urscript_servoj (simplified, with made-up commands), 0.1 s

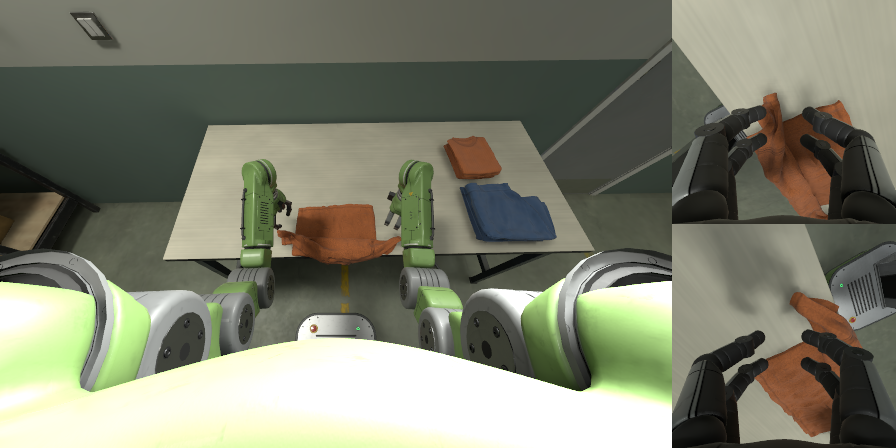R joints 4 3 25 77 132 131 -25, 505 -225 114, 0 0 -100, -89 46 0, 40, tips 19 -28 147, 18 28 147, -18 28 147, -18 -28 147. L joints 2 11 8 88 130 135 -80, 508 215 115, 0 0 -100, 89 -46 0, 39, tips 18 28 147, 18 -28 147, -18 -28 147, -18 28 147. Torso joints 840. Base. Head 0 63. Camera 98 0 867, 45 0 -89, 0 -100 0
right: servoj([0.0668, 0.0484, 0.4348, 1.3388, 2.3062, 2.2951, -0.4295])
right: rq_move(174)
right: set_thumb([0.019, -0.028, 0.147])
right: set_index([0.018, 0.028, 0.147])
right: set_middle([-0.018, 0.028, 0.147])
right: set_ring([-0.018, -0.028, 0.147])
left: servoj([0.0428, 0.1993, 0.1310, 1.5317, 2.2607, 2.3625, -1.4039])
left: rq_move(175)
left: set_thumb([0.018, 0.028, 0.147])
left: set_index([0.018, -0.028, 0.147])
left: set_middle([-0.018, -0.028, 0.147])
left: set_ring([-0.018, 0.028, 0.147])
set_torso([0.840])
set_base([0.000, 0.000, 0.0000])
set_head([-0.0011, 1.0984])

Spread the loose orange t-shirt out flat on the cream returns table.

right: servoj([0.0445, 0.0938, 0.4085, 1.3177, 2.3071, 2.2937, -0.2754])
right: rq_move(175)
left: servoj([0.0282, 0.2231, 0.1376, 1.4961, 2.2652, 2.3562, -1.5157])
